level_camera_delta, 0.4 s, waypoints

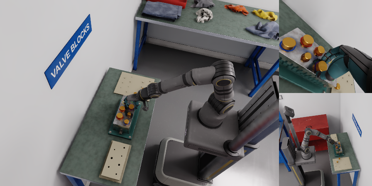R 33 915 621, 0 100 0, -93 0 38, 35, tips 13 16 105, 21 63 106, 5 63 105. Base. Camera 1018, 7 78 62, 100 -9 0

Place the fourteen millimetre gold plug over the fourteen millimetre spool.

R507469518500500500492t501506500i499496499m500498500 B500500500
